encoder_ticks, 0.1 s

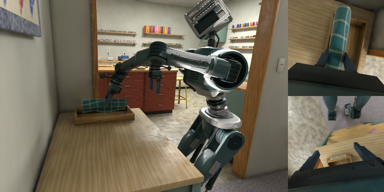R joints 89 37 -79 130 -83 99 -96, 309 -103 1005, -1 0 -100, -17 99 0, 110. L joints 103 -3 -119 65 -90 65 83, 592 -27 943, 40 10 -91, 22 -98 -1, 44. Torso joints 391. Base. Camera 503 987 1245, -12 -96 -25, -99 11 4
3061,2469,1154,3531,1103,3170,957,110,3220,2008,697,2788,1019,2791,2993,44,391,0,0,2048

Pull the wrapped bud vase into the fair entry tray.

3061,2470,1154,3531,1103,3170,957,110,3221,2008,697,2789,1019,2791,2994,34,391,0,0,2048
